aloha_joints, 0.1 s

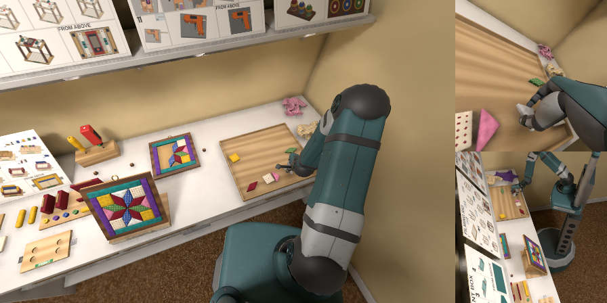R joints 9 50 128 -34 3, 508 -57 39, 1 3 -100, 98 -21 0, 11, tips 15 28 125, 15 64 126, 6 43 69. Torso joints 724. Base. Head 9 56. Camera 10 184 864, 55 9 -83, 15 -99 0
[0.163, 0.864, 2.228, -0.597, 0.056, 0.11, 0.015, 0.028, 0.125, 0.015, 0.064, 0.126, 0.006, 0.043, 0.069, 0.724, 0.000, 0.000, 0.000, 0.154, 0.977]

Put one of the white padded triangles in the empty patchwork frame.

[0.121, 0.780, 2.275, -0.561, 0.053, 0.00, 0.015, 0.034, 0.124, 0.016, 0.059, 0.125, 0.006, 0.043, 0.069, 0.724, 0.000, 0.000, 0.000, 0.155, 0.977]
